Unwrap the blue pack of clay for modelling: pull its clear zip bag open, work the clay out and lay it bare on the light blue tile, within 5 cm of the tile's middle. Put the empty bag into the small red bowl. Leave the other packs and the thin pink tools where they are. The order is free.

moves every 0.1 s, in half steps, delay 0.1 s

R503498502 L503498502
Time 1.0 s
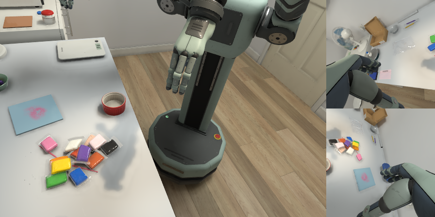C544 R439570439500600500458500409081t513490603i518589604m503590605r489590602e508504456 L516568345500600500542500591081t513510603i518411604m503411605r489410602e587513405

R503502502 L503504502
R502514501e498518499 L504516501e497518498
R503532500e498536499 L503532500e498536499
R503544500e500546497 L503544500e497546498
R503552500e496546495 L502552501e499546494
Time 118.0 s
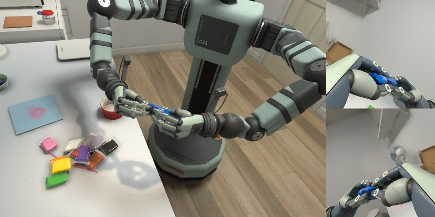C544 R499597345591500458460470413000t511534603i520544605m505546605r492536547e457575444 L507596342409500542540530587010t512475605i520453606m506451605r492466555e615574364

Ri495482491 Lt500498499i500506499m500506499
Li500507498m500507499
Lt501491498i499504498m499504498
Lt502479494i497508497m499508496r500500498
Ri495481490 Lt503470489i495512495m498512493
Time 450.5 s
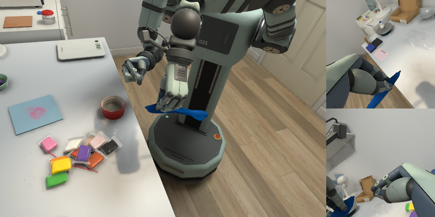C544 R493592368526506403408470474000t508538603i517540605m505536562r492534555e508529432 L508595346470595498479496598000t512471606i517461604m505461604r490462602e577536396

Rt502503499i500498499
Rm500500498r500500498
R501500498502500501500i501497499m500500498
R499502494503500502500m500500497r500500498
R497504488505498504500r500501498
R495506479508496503500m500500498
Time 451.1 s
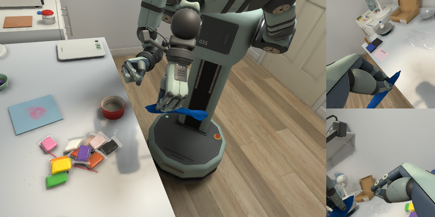C544 R492593367526508404409470473000t508539603i518539604m505536558r492534552e507529432 L508595346470595498479496598000t512471606i517461604m505461604r490462602e577536396

R494506474512494504500
R491506469514494505500
R489506465517492507500t503502500e473504507
R489508460519488511500e474504506
R488506459521484512500e473502507
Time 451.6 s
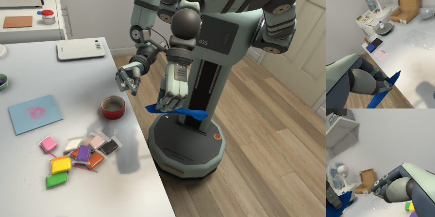C544 R489596358532523408413469462000t508539603i518539604m505536557r492535551e502529434 L508595346470595498479496598000t512471606i517461604m505461604r490462602e577536396

R486502458519482514500e467502511
R484498461520480517500t502501500i499499500e463504513
R482496463522476521500e462504515
R481492469522472524500t502498501i499502500m500500501r500500501e461504516
R479492478520468527500t502498501i499503501m500500503r500499502e461508516
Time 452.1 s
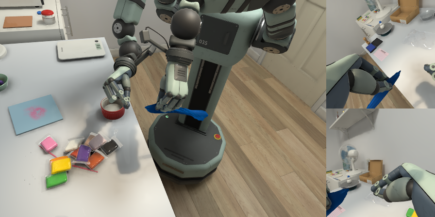C544 R484596347545549425431465436000t508538604i517539604m505536558r492535552e493530438 L508595346470595498479496598000t512471606i517461604m505461604r490462602e577536396

R475488487519464528500t502498501r500499503e458510517
R471488496518464533500i500503501m500500503e460510518
R465486507516462536500r500500502e460512518
R461488516516460536500t502500500i501500500e460514518
R457488526515458538500e462514519
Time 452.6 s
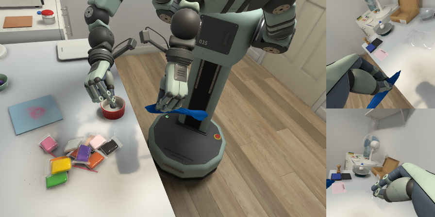C544 R475595348547571448466461414000t508538604i517541605m505536561r492534555e482532444 L508595346470595498479496598000t512471606i517461604m505461604r490462602e577536396

R453490538514458539500i500501500e463516520
R448492549515460541500t502499501m500500501e465516521
R444494553514460539500e465518521
R442494560513460537500i500503501e467518518
R442498564514462535500e468518517
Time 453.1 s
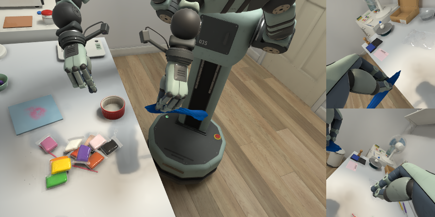C544 R460594361532591474513469406000t508537604i517539604m505536562r492534555e473535450 L508594346470595498479496598000t512471606i517461604m505461604r490462602e577536396

R443498565513464534500e473518517
R446500565512468531500e474518516
R450498563513470527500e478518514
R454498561512474524500e479518512
R459498554512478521500e483516510
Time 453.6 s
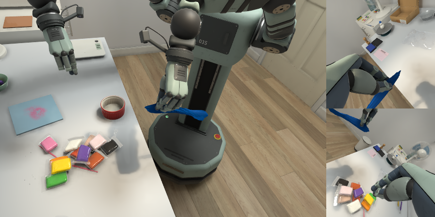C544 R444594379511599492546488412000t508537604i517540605m505536562r492534555e467538455 L508595346470595498479496598000t512471606i517461604m505461604r490462602e577536396

R466498547510482517500e484514508
R475498539508484513500e486512505
R482500529506488509500e489512505
R490498517504494505500
R499498509502498504500
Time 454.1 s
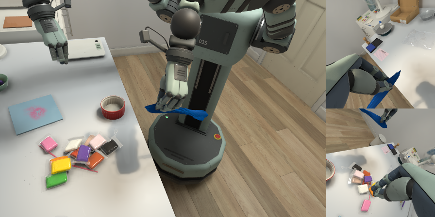C544 R437594388501600500558499418000t508537604i517540605m505536562r492534555e465540457 L508595346470595498479496598000t512471606i517461604m505461604r490462602e577536395

hold
R504498501500500500500
R504498501
hold
hold
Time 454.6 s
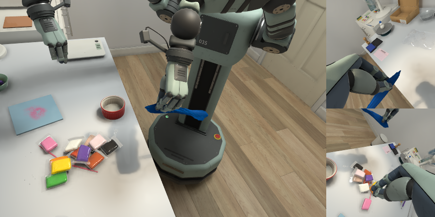C544 R436594388500600500558500418000t508537604i517541605m505536562r492534555e465540457 L508595346470595498479496598000t512471606i517461604m505461604r490462602e577536395

hold
hold
hold
hold
hold
Rt503500500
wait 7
Rt502499500
hold
hold
Rt502500500i500501500
Rt502501500
Rt502500501
Ri500503501
hold
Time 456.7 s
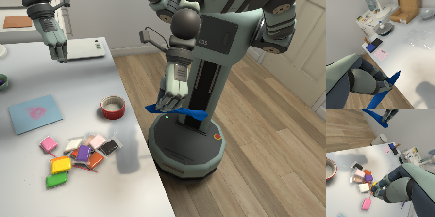C544 R436594388500600500558500418000t508536604i517539604m505536562r492534555e465540457 L508595346470595498479496598000t512471606i517461604m505461604r490462602e577536396

hold
hold
hold
hold
hold
hold
hold
hold
hold
hold
hold
hold
hold
hold
hold
hold
hold
hold
hold
hold
hold
hold
hold
hold
hold
hold
Rt503500500
hold
hold
hold
hold
hold
hold
Rt502500500
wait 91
Rt501496501i500506502m500500502
Rt499484503i502519504m499502515
Rt499471502i503535502m499519534
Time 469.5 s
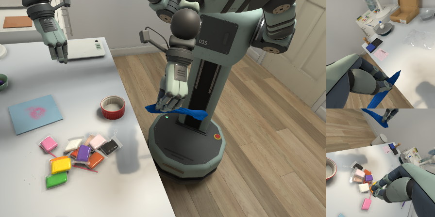C544 R436594388500600500558500418000t508533605i517547607m505536566r492534555e465540457 L508595346470595498479496598000t512470606i517461604m505461604r490462602e577536396

Rt502461499i504540498m500538538
Rt504468497i503528497m501546527
Rt504478496i502517496m501535510
Rm501520501
Rt501495499i500503499m500509499
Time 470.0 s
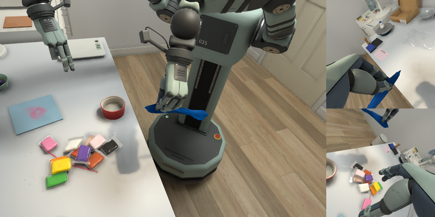C544 R436594388500600500558500418081t511491603i521586605m505585606r492534555e465540457 L508595346470595498479496598000t512470606i517461604m505461604r490462602e577536396

hold
R508502499500496500500t500508501i499499500m500497500
R523518492500484500500t501512501i499494500m500492500
R537532487500474500500t501514501i499490501m500489500
R543538484500470500500t501512500i500490500m500489500
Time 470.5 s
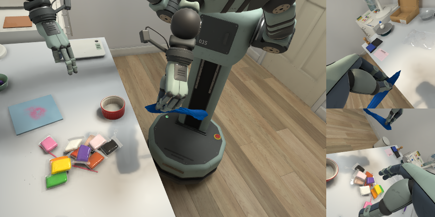C544 R441599386500600500568500427065t513502604i520580605m505580605r492534555e465542455 L508595346470595498479496598000t512470606i517461604m505461604r490462602e577536396

R543538484499470502500t500512500i500490500m500489500
R545538486499470502500t500512500i500489500m500489500
R545536486500470500500t500511500i500489500m500489500
R543538484500468500500t500504500i500489500m500489500
R542538483500470500500t500503500i500495500m500495500
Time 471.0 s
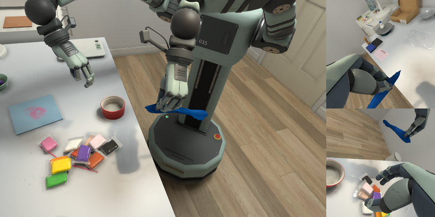C544 R451609382500600500584500446036t513516604i520565605m505565605r492534555e465548446 L508595346470595498479496598000t512470606i517461604m505461604r490462602e577536396

R543538484500470500500t500499500
R543536484500470500500t500504500i500498500m500499500
R545536486500470500500t500501500m500498500
R544536487498470499500m500499500
R542538486498470499500
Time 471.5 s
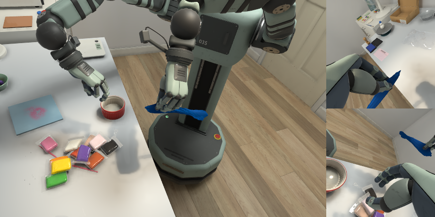C544 R462619377500600500596500472031t513517604i520561605m505561605r492534555e466557438 L508595346470595498479496598000t512470606i517461604m505461604r490462602e577536396

R543538484500470500500t500501500m500499500
R543538484499470502500t500501500
R539538486499474502500
R529540491500486500500
R520544497
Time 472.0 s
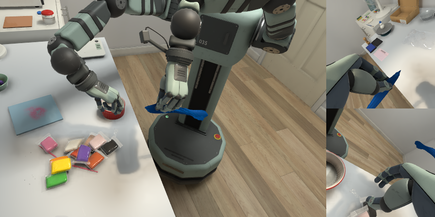C544 R471631372500600500600500495030t513518604i520561605m505560605r492534555e469567430 L508595346470595498478496598000t512470606i517461604m505461604r490462602e577536396

R513546499
R514546498
R514544498
R513542499
R509538501
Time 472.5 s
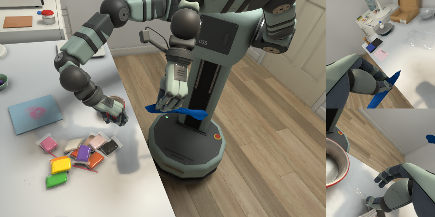C544 R474642371500600500600500496030t513518604i520561605m505560605r492534555e472573427 L508595346470595498479496598000t512470606i517461604m505461604r490462602e577536396

R506530502
R503516502
hold
R503498502
hold
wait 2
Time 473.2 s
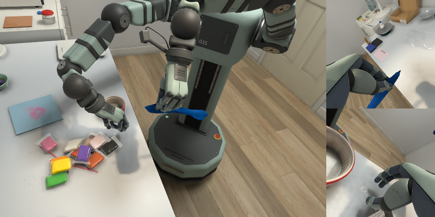C544 R474647371500600500600500495030t513518604i520561605m505560605r492534555e472576426 L508595346470595498479496598000t513470606i517461605m505461604r490462602e577536396

hold
Ri500499500
R503506502
R502516501t500505499i500497499m500498499
R502522501t500501500i500498500m500499500
R502520501t500501500
R503514500t500504500i500498500m500498500r500500499
R503508502t500499500i499500500m500501500r500500501
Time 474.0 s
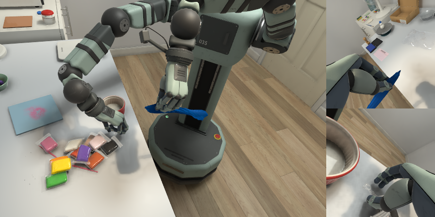C544 R473652371500600500600500495026t513520604i520558605m505559605r492534555e472580426 L508595346470595498479496598000t513470606i517461605m505461604r490462602e577536396

R503504502t500504500i500498500m500498500r499500500
R503504502t500499500i500501500m500499500r500500501
Ri501500500
R505500504i500501500
hold
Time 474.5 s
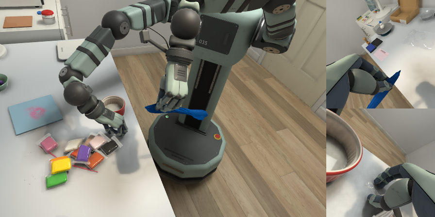C544 R473653371500600500600500495023t513522604i520558605m505557605r492534556e472581426 L508595346470595498479496598000t513470606i517461605m505461604r490462602e577536396

hold
Rt500500501i500498500m500499500
Rt500504500i500495500m500496500
hold
Rt500505500i500495500m500496500
Rt500504500i500495500m500496500
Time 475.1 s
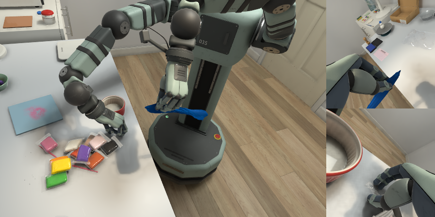C544 R473653371500600500600500495018t513523604i520554605m505554605r492534556e472581426 L508595346470595498479496598000t513470606i517461605m505461604r490462602e577536396

Rt500504500i500495500m500496500
Rt500505500i500495500m500496500
Rt500505500i500495500m500496500
Rt500506500i500495500m500496500
Rt500506499i500494499m500496500
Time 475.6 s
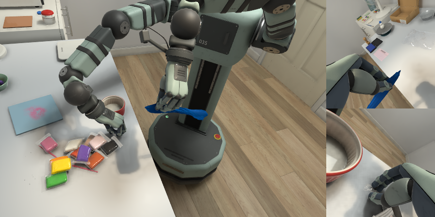C544 R473653371500600500600500495006t513528605i520546606m505548605r492534556e472581426 L508595346470595498479496598000t513470606i517461605m505461604r490462602e577536396

Rt500507499i500494499m500496500
Rt500506499i500495499m500495500
Rt500505500i500496499m500495500
Rt500506500m500495500
Rt500507500m500495500
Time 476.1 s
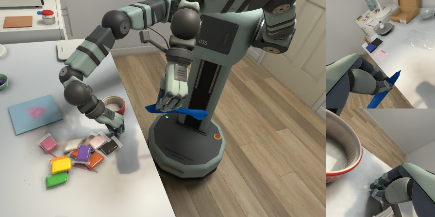C544 R473653371500600500600500495000t513532605i521541605m505542606r492534556e472581426 L508595346470595498479496598000t513470606i518461605m505461604r490462602e577536396

Ri498499500m500498499
Rt501510497i498496499m500495498r500500499
Rt501516495i497493497m499493496r500500497
hold
Rm499492496
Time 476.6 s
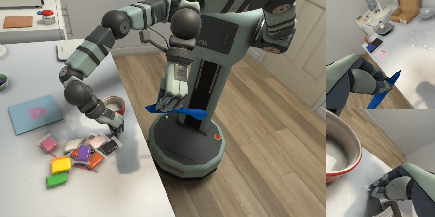C544 R473653371500600500600500495000t513533606i521539605m505541606r492534554e472581426 L508595346470595498479496598000t513470606i518461605m505461604r490462602e577536396

R503502502r500500498
Rr500500498
Rr500500498
Rr500500498
Rr500500498
R503500502r500500498
R503494502r500501498
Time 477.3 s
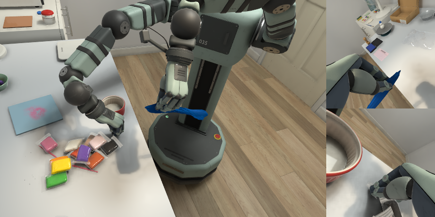C544 R473653371500600500600500495000t512534606i520537604m504541606r492534549e472581426 L508595346470595498479496598000t513470606i518461605m505461604r490462602e577536396

R503486502
R503478502
R502476504r500501499
R502478504
R505480504
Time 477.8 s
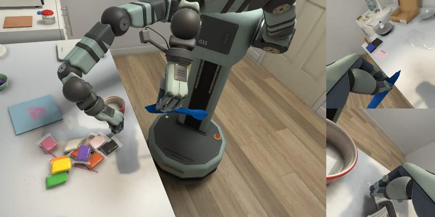C544 R473648371500600500600500495000t512534606i520537604m504541606r492536547e472577426 L508595346470595498479496598000t513470606i518461605m505461604r490462602e577536396

R503486502
R503494502
hold
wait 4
R506498502
hold
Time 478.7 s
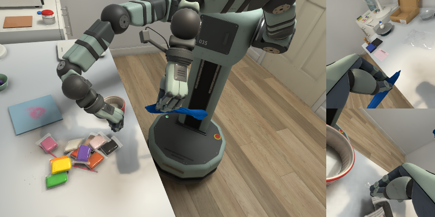C544 R473647371500600500600500495000t512534606i520537604m504541606r492536547e472576426 L508595346470595498479496598000t513470606i518461605m505461604r490462602e577536396

hold
hold
R503480507
R502464511
R502456514
R501458516
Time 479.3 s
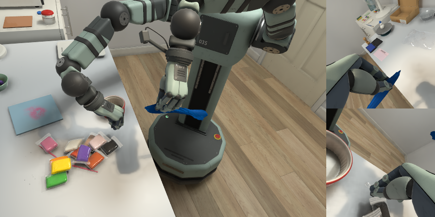C544 R473642372500600500600500495000t512534606i520537604m504541606r492536547e472571427 L508595346470595498479496598000t513470606i518461605m505461604r490462602e577536396

R500464524501502498500
R498472538503506500500
R496476544502510501500
R496476546500510500500
R496484554500512500500
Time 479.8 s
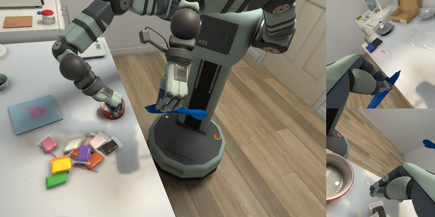C544 R472634380500600500599500490000t512534606i520537604m504541606r492536547e474557430 L508595346470595498479496598000t513470606i518461605m505461604r490462602e577536396

R490494562500516500500e513446519
R489498563500520500500
R490502562500518500500
R492518549502510501500
R495534534
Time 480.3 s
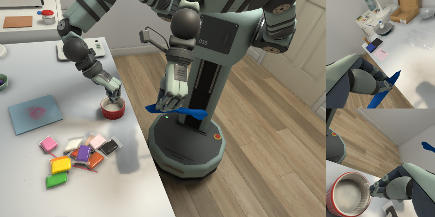C544 R469634396500600500597500475000t512534606i520537604m504541606r492536547e477546434 L508594346470595498479496598000t513470606i518461605m505461604r490462602e577536396

R499538519
R501532506500500500500
R503528502
R503524502
R503514502
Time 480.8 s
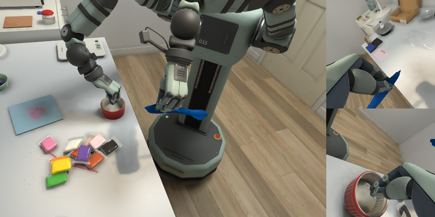C544 R468643399500600500597500475000t512534606i520537604m504541606r492536547e476550432 L508595346470595498479496598000t513470606i518461605m505461604r490462602e577536395

hold
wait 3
R503498500
R501498498
hold
hold
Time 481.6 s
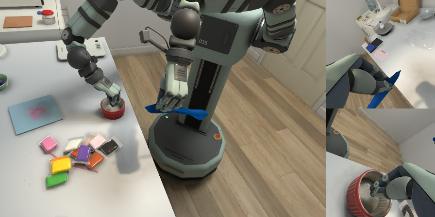C544 R468644398500600500597500475000t512534606i520537604m504541606r492536547e476551432 L508595346470595498478496598000t513470606i518461605m505461604r490462602e577536395

hold
R502504501
R502510501
R502514501
R502514501499502502500
R502514501
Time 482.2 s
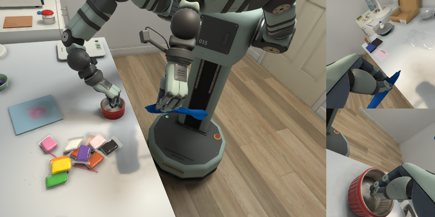C544 R468647398500600500597500475000t512534606i520537604m504541606r492536547e475553431 L508595346470595498479496598000t513470606i518461605m505461604r490462602e577536395

R500512503
R500508503
R502502501
hold
hold
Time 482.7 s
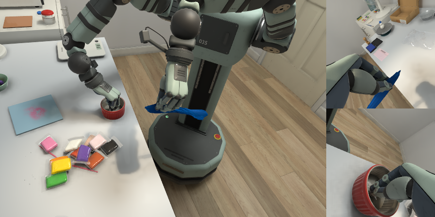C544 R467649398500600500597500474000t512534606i520537604m504541606r492536547e475554430 L508595346470595498479496598000t513470606i518461605m505461604r490462602e577536395

Ri499497499
Rt501508497i500501500m501497497r500500501
Rt500498499i501508502m501506499r500499504
Rt500491499i500514502m501511499r500500506
Rt500490499i500512501m500512500r500500506
Ri500511500m500508500r500499504
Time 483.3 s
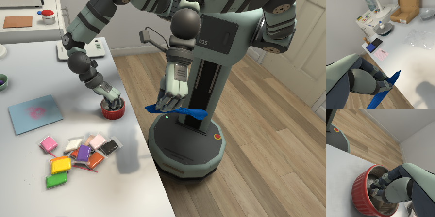C544 R467649398500600500597500474008t513529605i520547606m506551605r492535553e475554430 L508595346470595498479496598000t513470606i518461605m505461604r490462602e577536395

Rr500498503
Rt500499500
hold
hold
R503488502m500499500
R503480502
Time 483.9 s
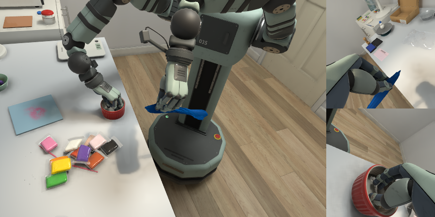C544 R467649398500600500597500474016t513525605i520554606m506554605r492533556e475554431 L508595346470595498479496598000t513470606i518461605m505461604r490462602e577536395

R502476501
R502472501
R502454501
R502438501
R503430502501498498500
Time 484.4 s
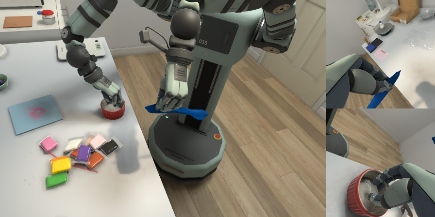C544 R467638398500600500597500474016t513525605i520554606m506553605r492533556e477547434 L508595346470595498479496598000t513470606i518461605m505461604r490462602e577536395

R503434502
R502456501500500500500
hold
hold
hold
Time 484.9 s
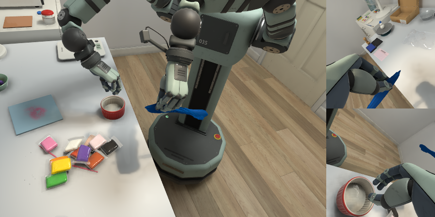C544 R467629398500600500597500475016t513525605i520554606m506553605r492533556e477542437 L508595346470595498479496598000t513470606i518461605m505461604r490462602e577536395

hold
hold
Rt500496501i500505501m500502501
Rt500486502i499517502m500512502r500499511
Rt500474501i499526501m499522502r498509533
Rt500470498i498527498m498526501r497540545
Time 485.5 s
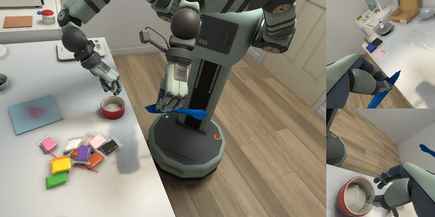C544 R467629398500600500597500475052t513507607i520575608m505569608r491535578e477542437 L508595346470595498479496598000t513470606i518461605m505461604r490462602e577536395

Rt500477496i498520496m498524498r496554534
Rt500487497m499517498r499547514
Rm499509498r501522500
Rr501509498
R504498501t500506501i500498500m500499499r501501499 L503500502500502500500
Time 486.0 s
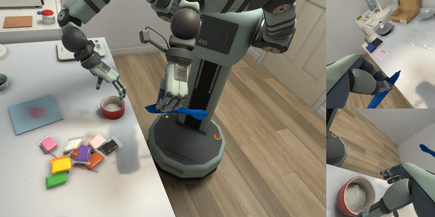C544 R467629398500600500597500475081t513489603i518588605m503589605r489587603e477542437 L508595346470595498479496598000t513470606i518461605m505461604r490462602e577536395

R507496490500502500500t500510502i500494501m500495500r500496500 L503506502496512499500
R510492480500504500500t500512501i500492500m500492500r500492500 L502514504492524497500
R513492475500506500500t500512500i500492499m500490500r500490500 L503518507491532496500
R512492477499506502500t500510500m500489500r500489500 L503518507491534496500
R512492477499506502500t500509500i500494499m500489500r500489500 L503516507492532497500
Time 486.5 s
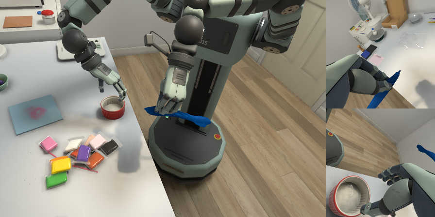C544 R469628393500600500596500471057t513506605i518575605m503576605r490575602e478542436 L508599347473596498503503600000t512470606i518461605m505461604r490463601e583535392

R512492477500506500500i500493500m500489500r500489500 L503516507494532495500
R512494477500506500500t500505500m500495500r500495500 L503518507492532494500
R510494475500506500500i500494500m500495500r500496500 L501518506491532496500
R510492475500506500500t500500499i500499500m500499500 L501518506491534496500
R512492477500506500500t500505499i500497500m500498500 L503516507492532497500
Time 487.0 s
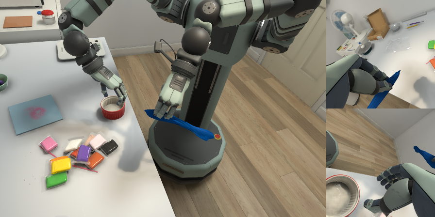C544 R471626386500600500594500466043t513512605i518568605m503568605r490567602e478543435 L507603348476597498530509595000t512470606i518460605m505461604r490463601e589535388

R512492477500506500500t500501500m500498500 L503516507492532497500
R512492477499506502500t500503500i500497500 L503516507491532496500
R512492477499506502500t500499500i500499500 L501516506491532496500
R512492477500504500500t500499500 L501516506491532496500
R510492475500506500500 L501518506491532496500
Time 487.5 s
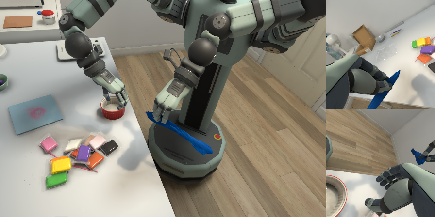C544 R474624380500600500592500461039t513514604i518565605m503566605r490566602e479544434 L507608350480598496557515581000t512470606i518460605m505461604r490463601e595536384

R509494477500506500500 L501518506492532497500
R511494478500506500500 L503516507492532497500
R512494477500506500500 L503516507491534496500
R512492477499506502500 L501516506491532496500
R512492477500506500500 L501518506492532494500
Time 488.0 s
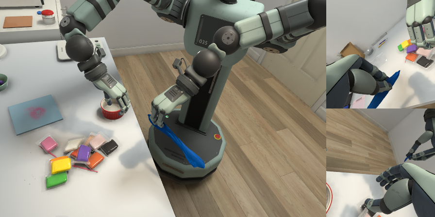C544 R476623372500600500589500455040t513513604i518565605m503566605r490566602e480545432 L507614351482598494580518557000t512470606i518460605m505461604r490463601e599539381

R512492477500506500500 L501516508494532495500
R509492477500506500500 L503516507492534497500
R512492477500504500500 L501516506491532496500
R512494477500506500500 L501518506491532496500e503522485
R512494477499506502500 L501518508492534497500
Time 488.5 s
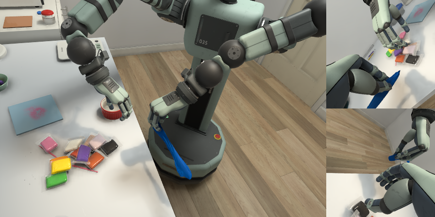C544 R478622366500600501587500451040t513513604i518565605m503566605r490566602e481547430 L507618352485598492593517532000t511470606i518460605m505461604r490463601e600542378

R511492478499506502500 L501516506492532497500
R512492477500506500500 L501516506491532496500
R511492478500506500500 L501518508491532496500
R509494477500506500500 L500518507491532496500
R510492475498506499500 L500516507491532496500
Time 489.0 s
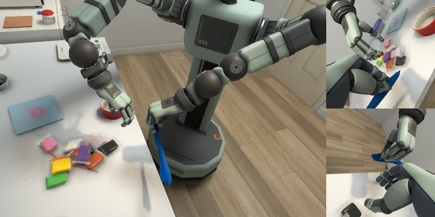C544 R481620358500600501584500446040t513513604i518565605m503566605r490566602e482549428 L507624354486598488599514498000t510470606i518460605m505461604r490463601e599546376

R511494478500506500500 L503516507491532496500
R511492478500506500500 L503516507492532497500
R512492477499504502500 L503518507492532497500
R512492477499506502500 L501518506491532496500
R511494478500506500500 L501516506491534496500
